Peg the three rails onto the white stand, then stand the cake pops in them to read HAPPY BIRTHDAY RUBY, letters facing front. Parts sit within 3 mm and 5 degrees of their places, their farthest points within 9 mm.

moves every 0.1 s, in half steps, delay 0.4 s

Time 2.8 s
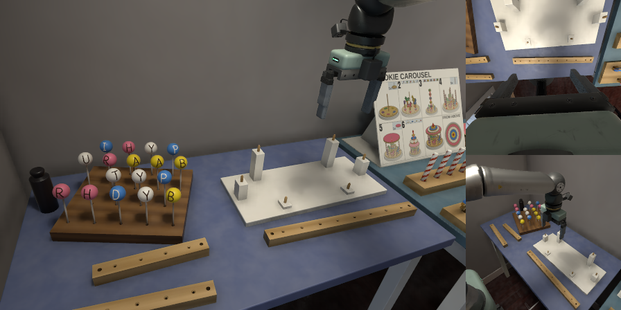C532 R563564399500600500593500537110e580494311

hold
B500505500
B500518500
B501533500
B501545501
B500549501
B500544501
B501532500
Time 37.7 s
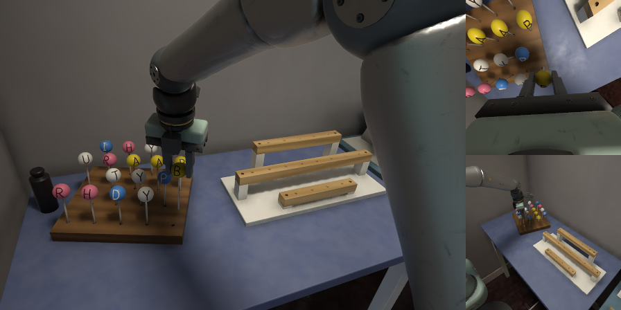C532 R478595383499599513599503487033e528503309

R577466556501472498500
R577472556501472498500
R576488558501474498500
R573504556501478498500
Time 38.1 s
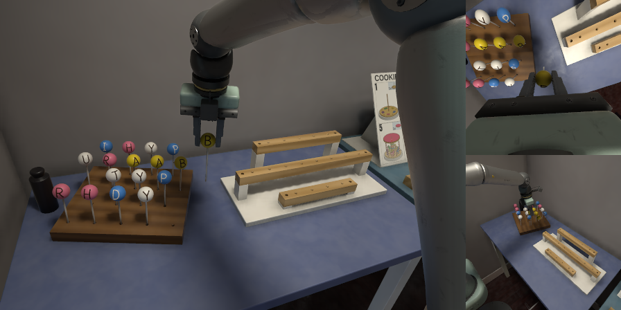C532 R493583394497599513600502507033e537500310

R561526552501482498500
R549540540500486500500
R527544524500492500500
R510538508501496498500
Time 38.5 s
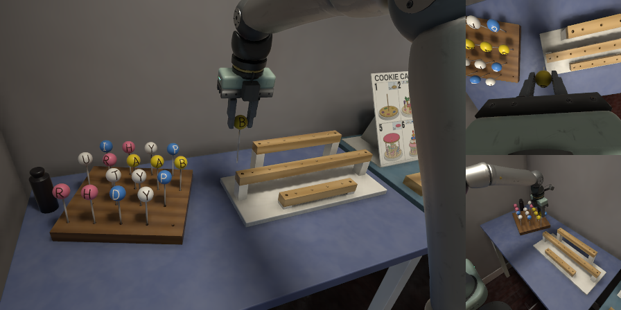C532 R510578407496599513596501527033e543501315

R500524500
hold
hold
hold
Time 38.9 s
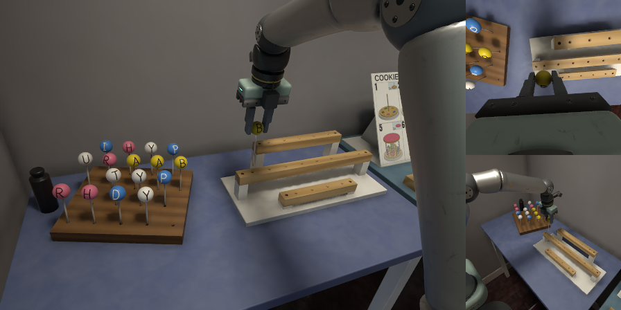C532 R519586414495599512594501535033e546504322

R501508498
R501516498502500501500
R500518500
R500518500
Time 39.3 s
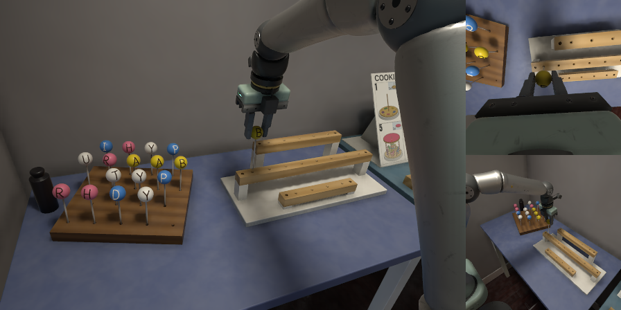C532 R519588414495599512593500536033e545505323

R501524498
R501526498
R500516500
hold
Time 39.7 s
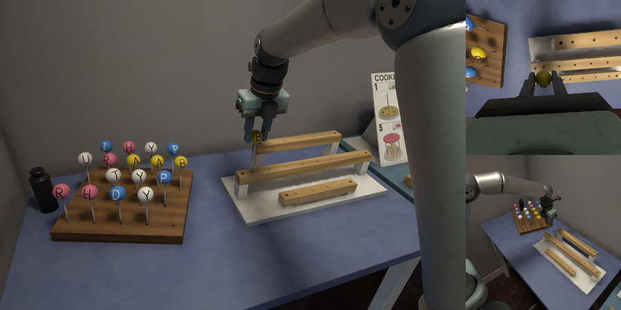C532 R519592414495599513593500536033e545505323

hold
R500502500500500500506
hold
hold
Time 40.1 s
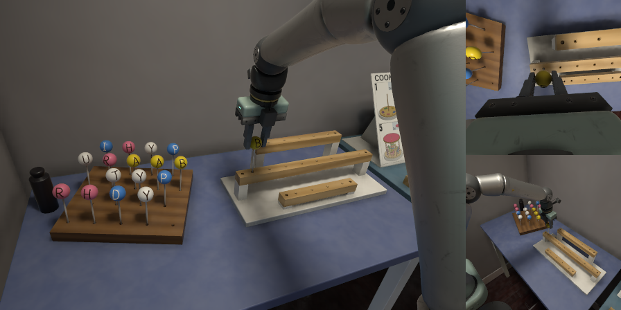C532 R519595414495599513593500536033e545506324

hold
R501488498
R501466498
R500446496
R495438492
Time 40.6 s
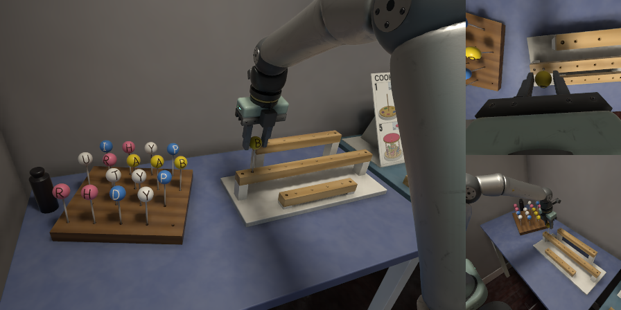C532 R519596414495599513593500536039e545506324

R479440481
R457448468499498502500
R436460456
R423474449499498502500
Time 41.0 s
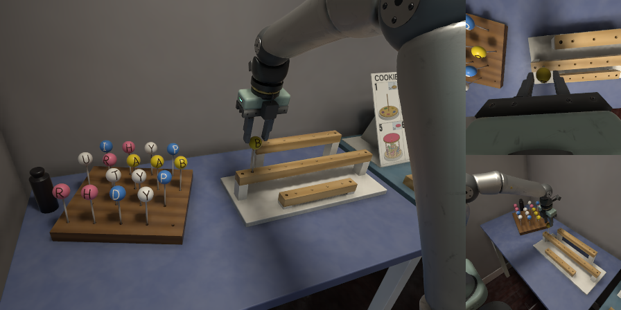C532 R519589413495599513593500536039e546504322

R416488446499496502500
R416500446499496502500
R415510448499498502507
R415518448499498502500
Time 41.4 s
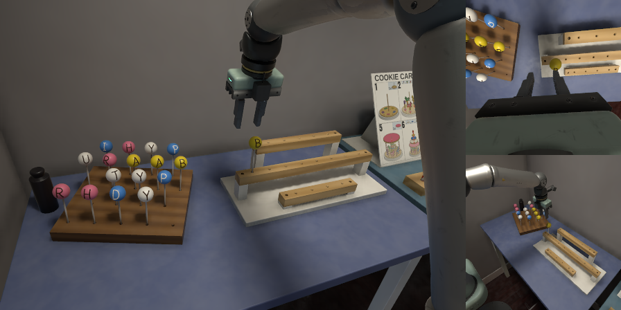C532 R511578406494599513593501537039e545501316

R415524448499496502500
R417528448501496503500
R418536451500496504500
R421542454
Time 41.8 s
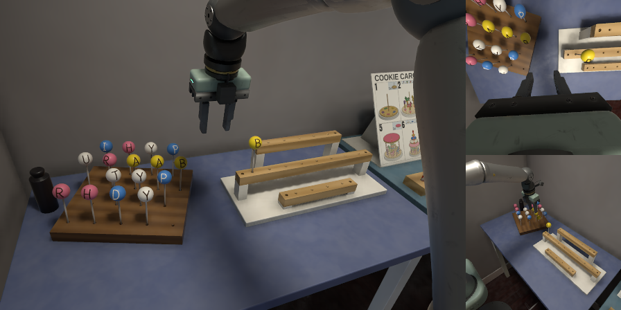C532 R492577395492599513592502539046e540500310

R431550462499498502500
R442560473
R459560484499498502500
R478554496
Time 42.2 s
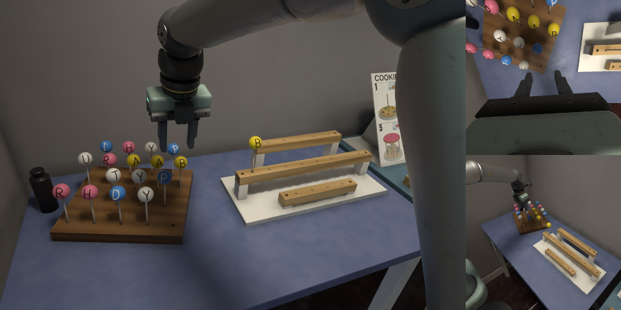C532 R473583383490599513591504541046e534500309

R493536502
hold
R500502500
hold
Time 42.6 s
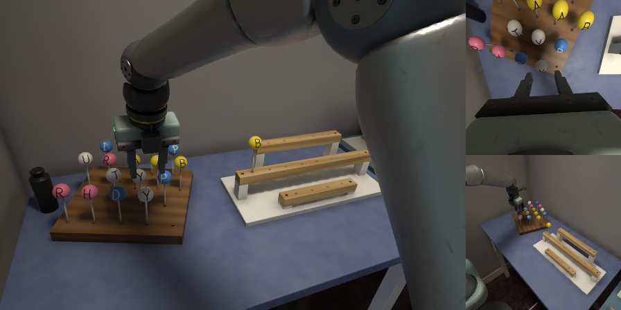C532 R460596377489599512590505542046e527504311

hold
R499516504
R496534505
R496540505
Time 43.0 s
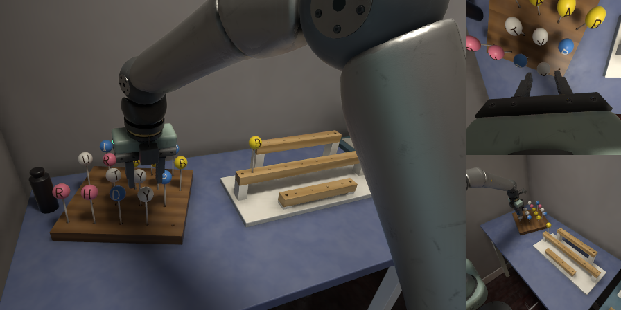C532 R460600377489599512590505543046e525506312

R497538503500500500497
R497532503500500500496
R496526505
R499514502500500500497
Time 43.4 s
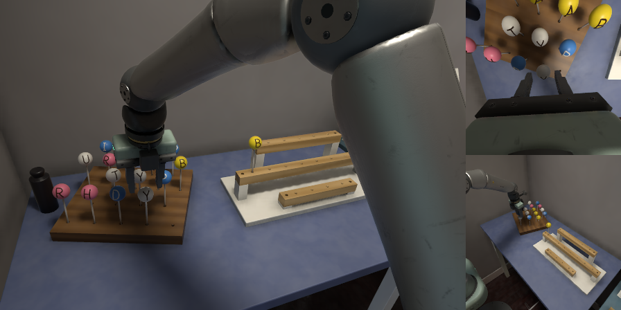C532 R459605378489599512590505543046e524507314

hold
R500498500500500500497
hold
R500500500500500500497
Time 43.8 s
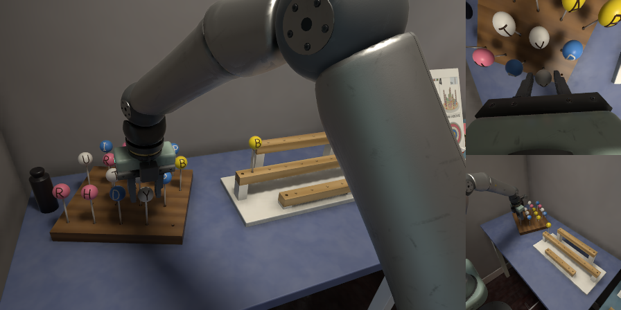C532 R458612378489599512590505543039e522510316

hold
R500498500500500500497
R500482500
R502464501
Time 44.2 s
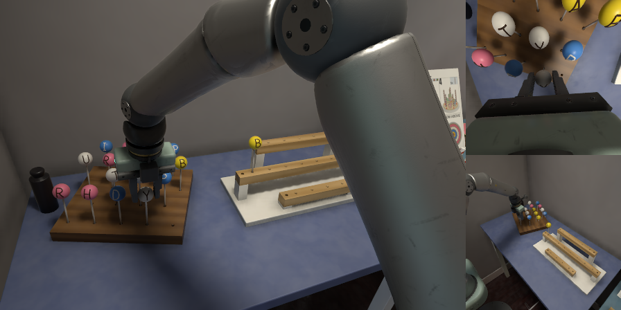C532 R458612379489599512590505543034e522510316

R507452503
R517448507
R541446516
R568448524
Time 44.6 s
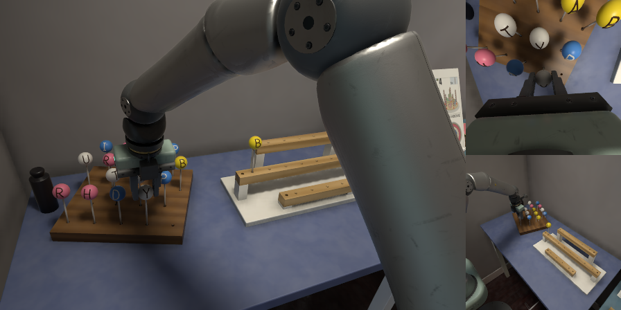C532 R458609379489599512590505543032e522509316

R585458531501502498500
R593468532
R595474532
R597478533498502499500
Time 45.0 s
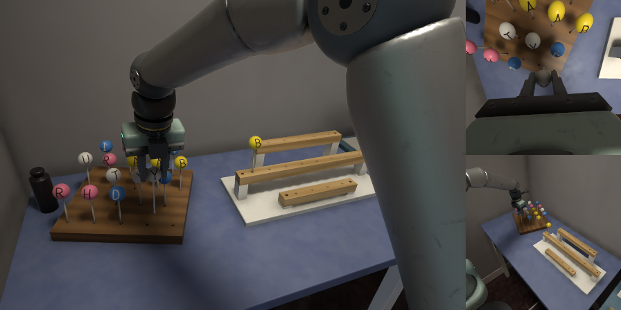C532 R465598381489599512590505543032e527505313

R597480533
R598482534501502498500
R599484532501502498500
R597484531499502497500
